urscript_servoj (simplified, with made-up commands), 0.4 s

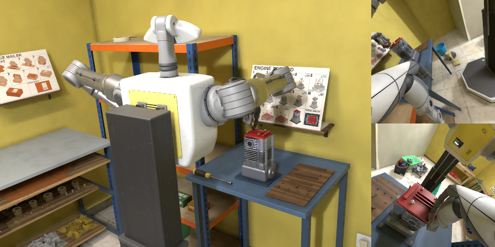R joints 88 17 -99 39 -49 103 37, 618 -4 240, 1 -1 -100, -100 3 -1, 0, tips 18 41 123, 19 60 124, 7 48 68, -11 46 61. L joints 17 102 -67 141 80 -16 -35, 311 361 116, 0 0 -100, -30 95 0, 74, tips 9 10 133, 16 -112 134, 6 -47 81, -11 -43 72. Torso joints 875. Base. Camera -827 -788 817, 73 61 -31, 62 -78 -8
right: servoj([1.5440, 0.3039, -1.7192, 0.6818, -0.8517, 1.7903, 0.6445])
right: rq_move(255)
right: set_thumb([0.018, 0.041, 0.123])
right: set_index([0.019, 0.060, 0.124])
right: set_middle([0.007, 0.048, 0.068])
right: set_ring([-0.011, 0.046, 0.061])
left: servoj([0.2968, 1.7779, -1.1739, 2.4623, 1.3961, -0.2744, -0.6178])
left: rq_move(74)
left: set_thumb([0.009, 0.010, 0.133])
left: set_index([0.016, -0.112, 0.134])
left: set_middle([0.006, -0.047, 0.081])
left: set_ring([-0.011, -0.043, 0.072])
set_torso([0.875])
set_base([0.000, 0.000, 0.0000])

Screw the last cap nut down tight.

right: servoj([1.4751, 0.4738, -1.6295, 0.8989, -0.7629, 1.5023, 1.1245])
right: rq_move(254)
right: set_thumb([0.021, 0.065, 0.111])
right: set_index([0.023, 0.040, 0.111])
right: set_middle([0.007, 0.049, 0.069])
left: servoj([0.2956, 1.7789, -1.1736, 2.4646, 1.3902, -0.2743, -0.6125])
left: rq_move(73)
left: set_index([0.017, -0.113, 0.134])
